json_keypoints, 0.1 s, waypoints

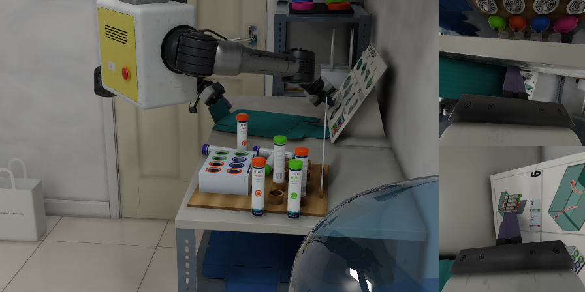R 752 39 920, 76 8 -65, 63 -37 69, 0. L 446 267 887, 44 -65 -62, 83 56 0, 0. Base. Camera -742 -1607 1528, 49 80 -34, 85 -53 0
{"right": {"points": [661.5, 28.4, 998.0, 746.1, 42.2, 913.4, 758.7, 34.9, 927.1]}, "left": {"points": [392.2, 345.1, 960.9, 453.8, 272.9, 886.8, 437.3, 261.6, 886.8]}, "base": [0.0, 0.0, 0.000]}

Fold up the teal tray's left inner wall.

{"right": {"points": [668.9, 18.8, 994.1, 753.4, 32.3, 909.1, 768.8, 23.3, 926.6]}, "left": {"points": [388.7, 340.4, 959.8, 449.8, 267.7, 885.8, 433.2, 256.6, 885.8]}, "base": [0.0, 0.0, 0.001]}
